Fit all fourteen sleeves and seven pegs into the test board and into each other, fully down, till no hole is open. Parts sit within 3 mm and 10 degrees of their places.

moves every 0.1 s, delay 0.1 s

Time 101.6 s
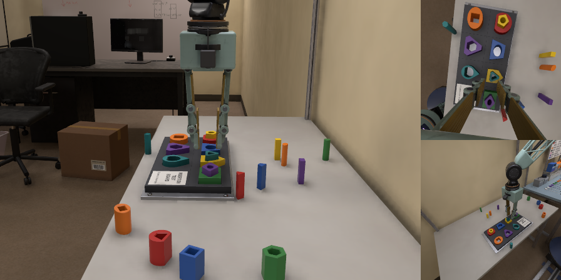C517 R496569481501600501600499502039e436408413

R469502445499488501500
R468502444499488501500
R468502443498488501500
R469503445497488501500
R468503445497488501500
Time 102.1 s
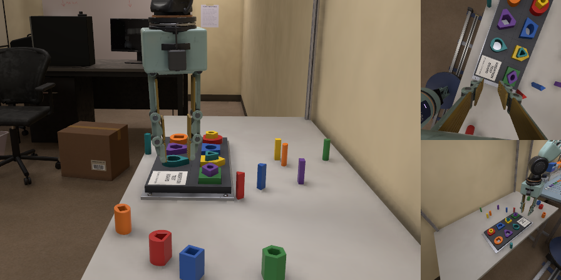C517 R480568452501600502597498523046e424396394

R469503446498489502500
R472504450498490502500
R476505456497492501500
R480507465497495501500
R485508473
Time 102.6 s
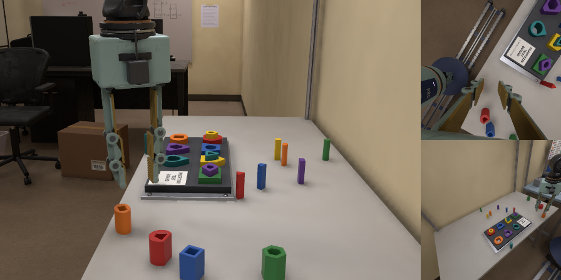C517 R464570425501600502591498541046e413388379

R491510484498499501500
R496509493498499501500
R499506498
hold
hold
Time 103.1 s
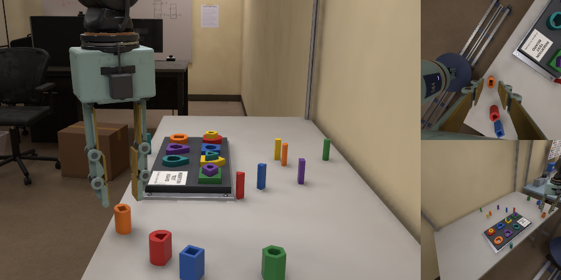C517 R460574417501600501590499543046e413388377

hold
R500505500
R500510500
R501513501
R500513500
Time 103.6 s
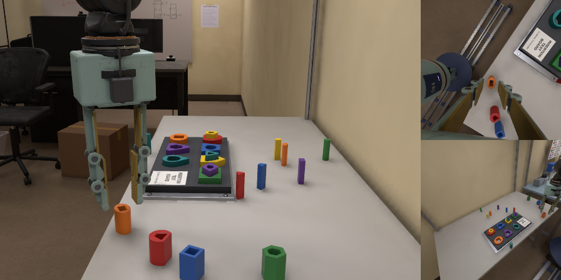C517 R460576417500600500590500543046e415389379

R500510500
R500506500500499500471
hold
hold
hold
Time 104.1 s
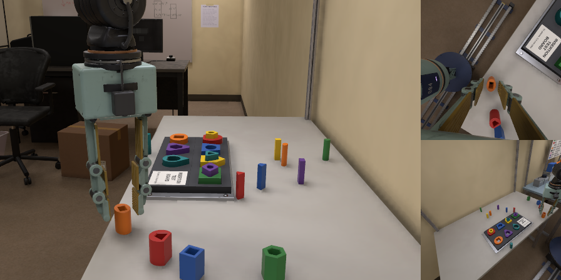C517 R460581417500600500590500544044e419391383

hold
hold
R500499501
R502493504
R505487510500501500500
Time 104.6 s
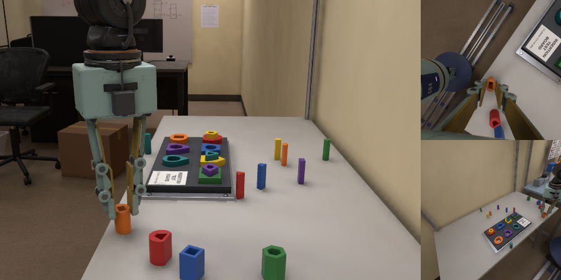C517 R460580418500600500590500544026e419391382

R511485527500503500500
R518486544500504500500
R522488554500506501500
R524490558501509500500
R525491560502510500500
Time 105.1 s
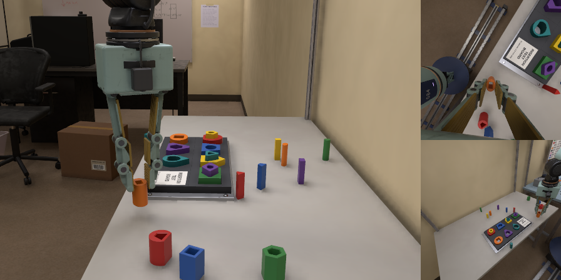C517 R467573434500600498592501538026e419392388

R525491559502510499500
R525492559503509499500
R525492560503509499500
R525493560502510499500
R525493560502510499500
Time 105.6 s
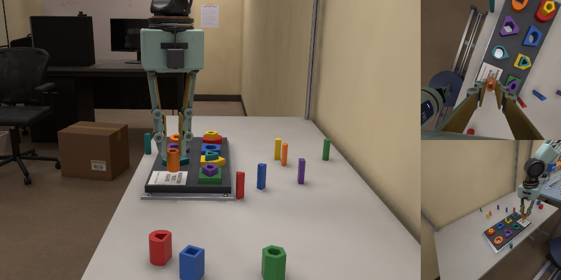C517 R480568466500600498598501521026e426400404

R524494558503509499500
R524494554503509499500
R521496550503508499500
R519499545502507499500
R516502538502505499500
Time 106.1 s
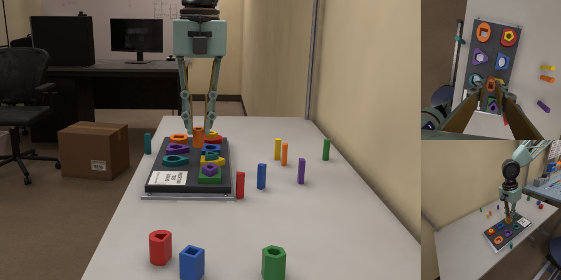C517 R493564495499600498600501504026e434412420

R514504532502503499500
R510507524
R507511517
R504511509
R502508503
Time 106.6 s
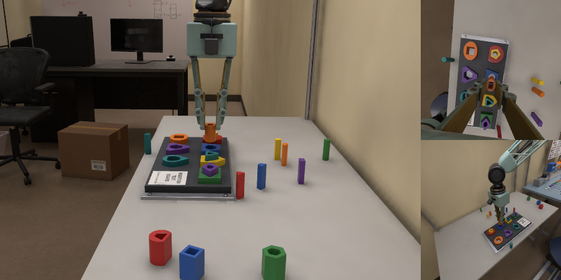C517 R500567511499600499600501499026e440421431

R500504499
hold
hold
hold
hold
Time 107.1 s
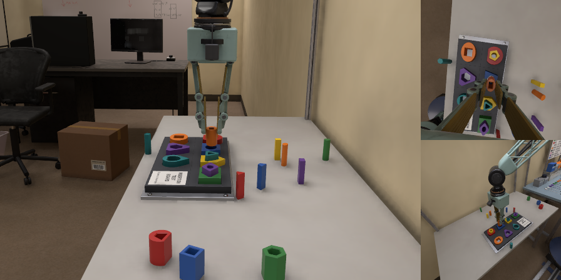C517 R500569511500600500600500499026e440422431

R499502500
R498504500
R499505500
R500505500
R500505500
R500505500
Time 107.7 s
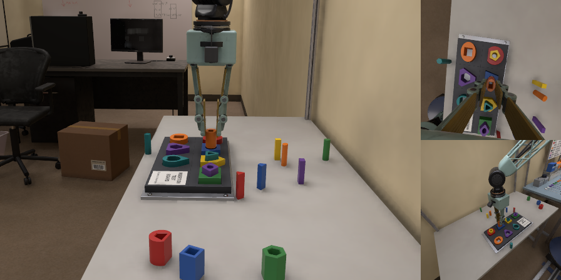C517 R500571511500600500600500499026e440422432

R500505500
R500506500
R500506500
R500505500
R500505500
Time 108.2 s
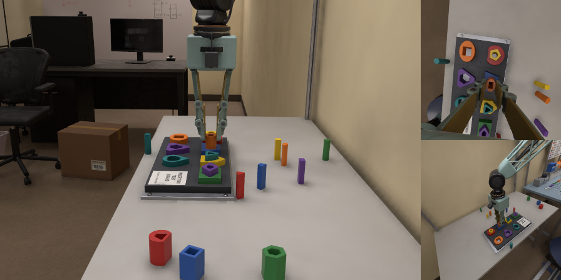C517 R500574511500600500600500499026e441423433

R500505500
R500505500
R500505500
R500505500
R500505500
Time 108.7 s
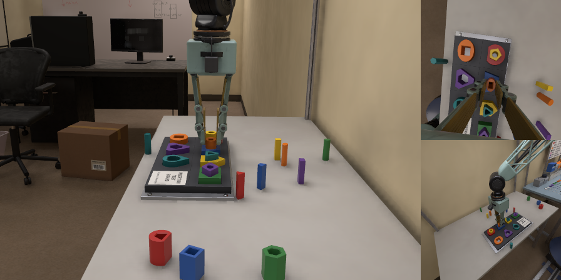C517 R500577511500600500600500499026e442425434

R500504500
R500504500
R500503500
hold
hold
R500501500500500500515
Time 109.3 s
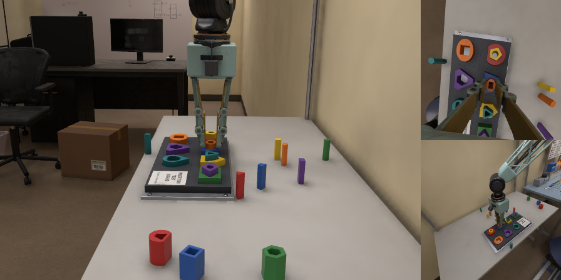C517 R500578511500600500600500499026e442425435

R500500500500500500508
hold
R500499500
R500498500
R500496500
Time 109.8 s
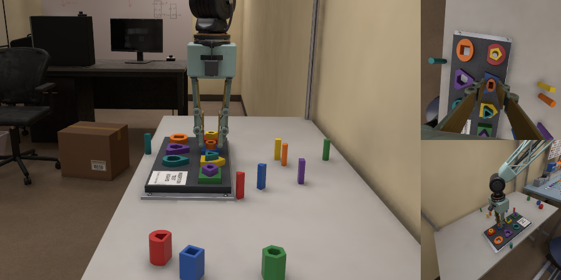C517 R500578511500600500600500499035e442425434

R500489499
R499482494500500500514
R495480474500501500500
R492484453500502500500
R490489439500504500500
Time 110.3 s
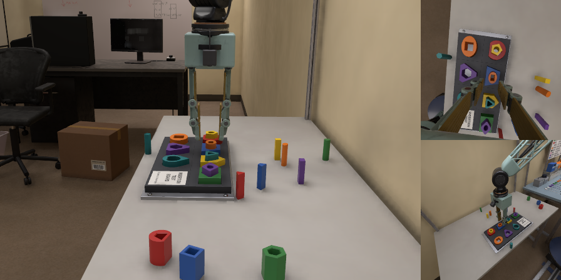C517 R498571504500600500600500498049e440420429

R489494434499506500500
R488498434499507501500
R489499434498507501500
R490500433498506501500
R489500433498506501500
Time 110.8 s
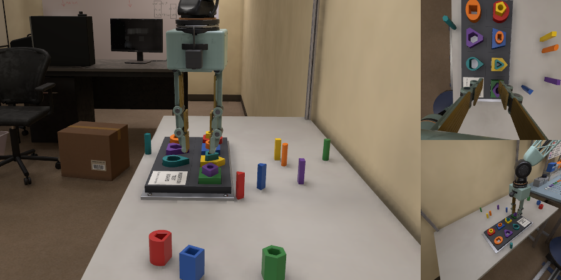C517 R492569470501600502599499487049e433404407

R489500433497507501500
R488501434497507501500
R489501434497506501500
R489501433497506501500
R489501434497507501500
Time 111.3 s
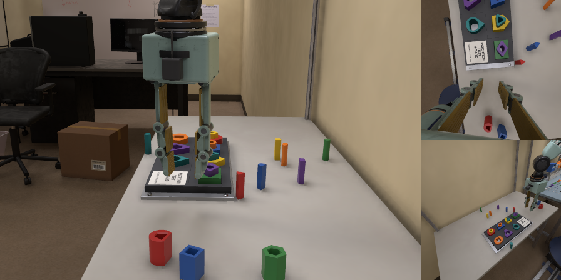C517 R486569434501600503597500476049e427395387

R489502434497507501500
R490502439497505501500
R490504445497504501500
R492505456
R494507465
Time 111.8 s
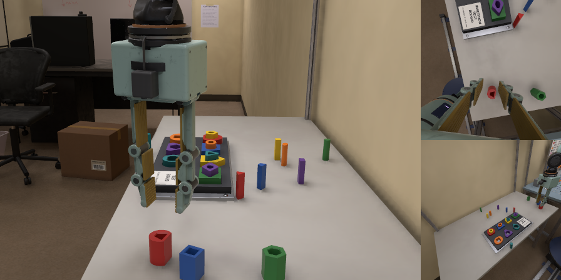C517 R480571402500600503594501466049e421389370

R497508478496501500500
R498508488
R499506496
hold
R500500500499500500500
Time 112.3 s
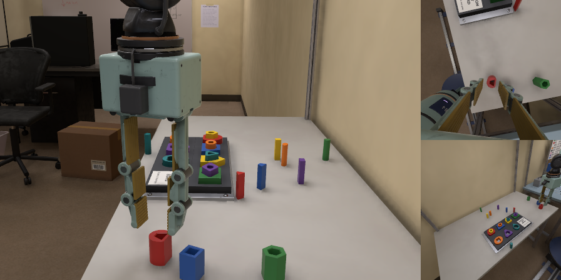C517 R479574394500600501594500465049e423389367

R501500500
hold
hold
hold
R500505500
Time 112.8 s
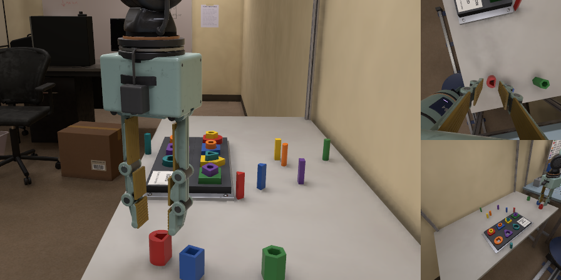C517 R479574394500600500594500465049e423389367

R500510500
R501513500500499500500
R500512500
R500509500
R500506500500500500471
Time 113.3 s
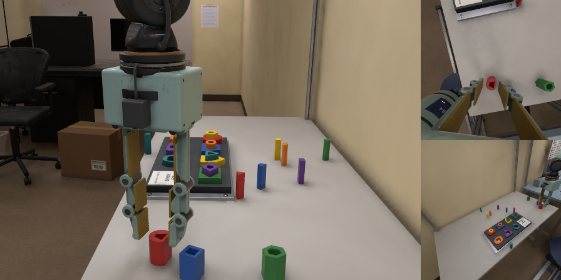C517 R479579394500600500594500466049e428391369

hold
R501501500
hold
hold
hold
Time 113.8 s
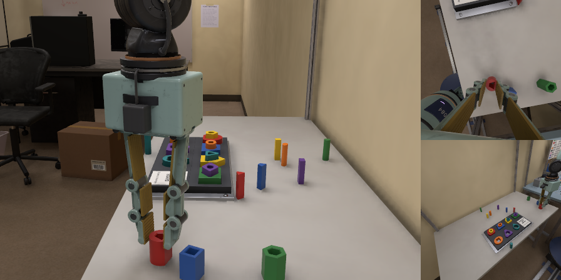C517 R479580394500600500594500466030e429392370

R500499501
R500493505
R499487511500503500500
R499485526500512500500
R499488541500522500500
R499491543500529501500
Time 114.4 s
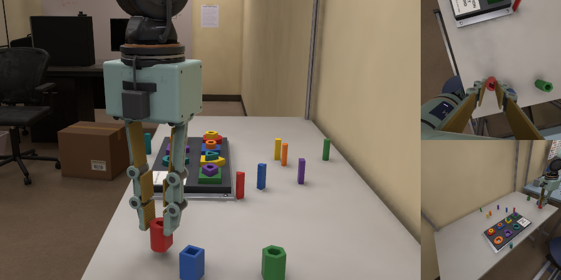C517 R479576399501600500591499458029e425390371

R498494538502533501500
R499495535503534501500
R499496535503534500500
R499496534502534500500
R499496534502534500500
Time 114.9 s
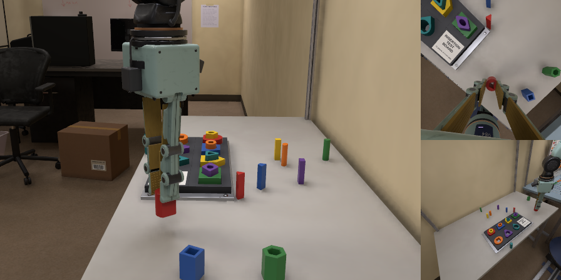C517 R479572420501600498551498414029e423392380

R499496534502535500500
R499496535502535501500
R499496535502534501500
R500497535502535500500
R499497536502536500500
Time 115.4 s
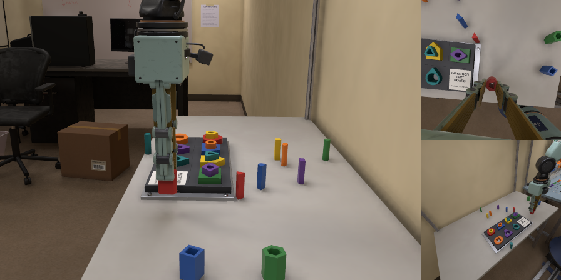C517 R478570439500600498489498401029e423394389

R499496536502536500500
R499496536502535500500
R499496536502536500500
R500497536502536500500
R500497536502535500500
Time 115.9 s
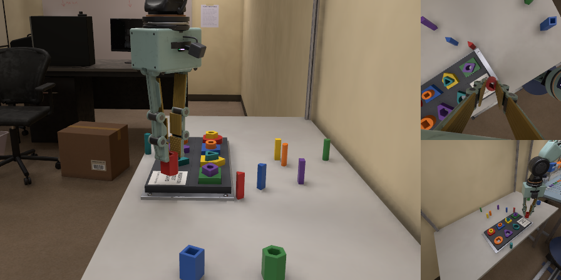C517 R478567458500600499429499430029e423397399

R499497535501534500500
R499498532501531500500
R499499531502528500500
R499499531502523500500
R499500531502517500500
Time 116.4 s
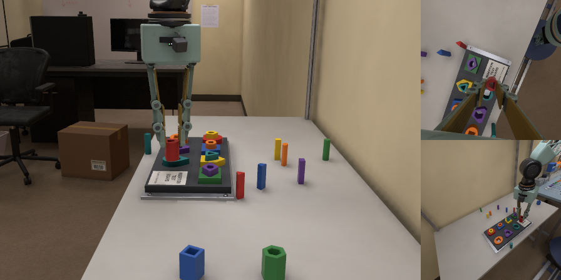C517 R478566476500600499401500483029e424402409

R500504527501510500500
R500505520501505500500
R500507511
R500507504
R500504500
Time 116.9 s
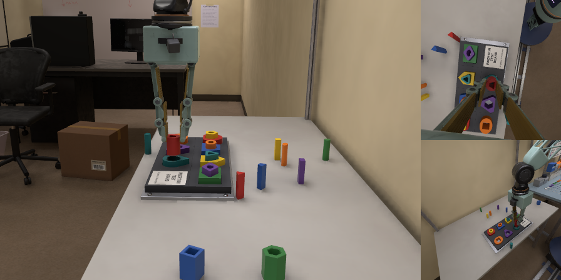C517 R477568489500600499400500502029e426406417

hold
hold
hold
hold
R499501501
R499503502
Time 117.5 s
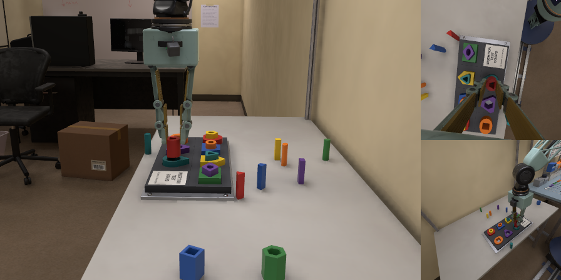C517 R477569489500600500400500502029e426406417

R499504501
R500505500
R500505500
R500506500
R500505500
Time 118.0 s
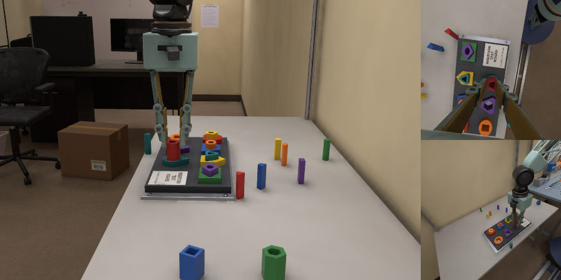C517 R477572489500600500400500502029e427407418

R500505500
R500505500
R500505500
R500505500
R500505500
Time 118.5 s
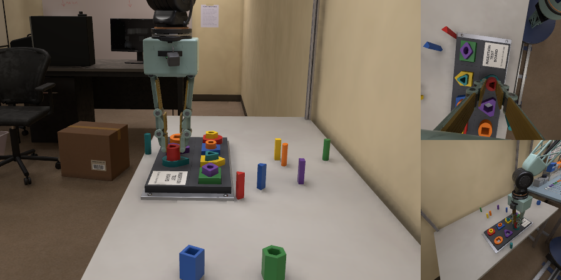C517 R477575489500600500400500502029e428408419

R500505500
R500505500
R500505500
R500505500
R500505500
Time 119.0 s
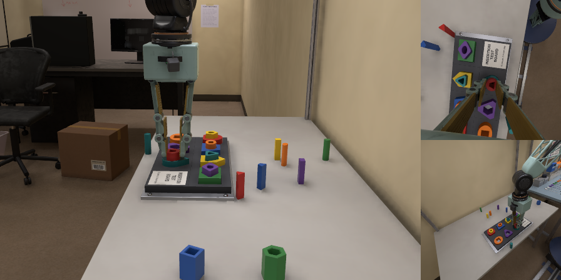C517 R477577489500600500400500502029e429409421

R500505500
R500504500
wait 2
R500501500500500500515
R500500500500500500508
hold
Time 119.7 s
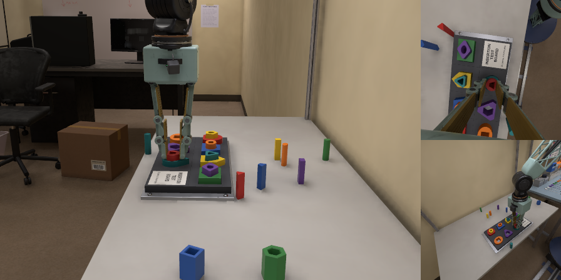C517 R477578489500600500400500502029e429410421

hold
R500499500
R500496500
R500488500
R501479497500500500511
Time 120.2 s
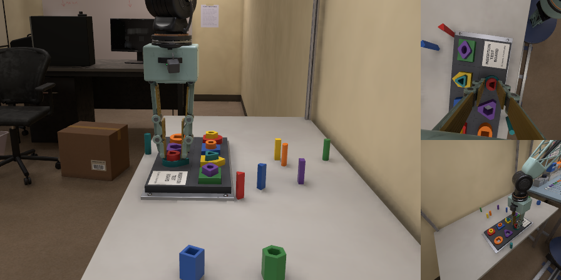C517 R477577489500600500400500502038e429410421

R507471483
R515468466500499500500
R522479451
R525493443500498501500
R527503439499498500500
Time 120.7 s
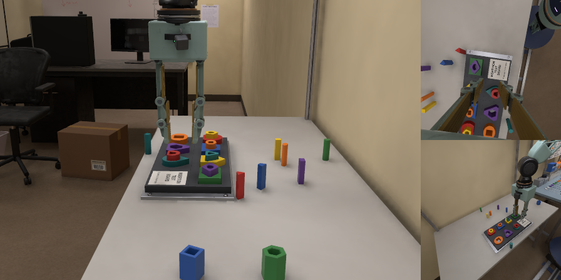C517 R484565473500600501400500500049e426402407

R527503437498498500500
R526503437498498500500
R527504438498498500500
R526504438498498499500
R527504438497498499500
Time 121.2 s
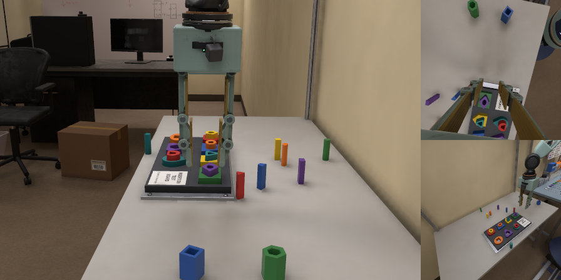C517 R498566440499600503400499496049e432397390

R527504437497498499500
R527505438497498499500
R526504437497497499500
R526504439
R525505442497498498500
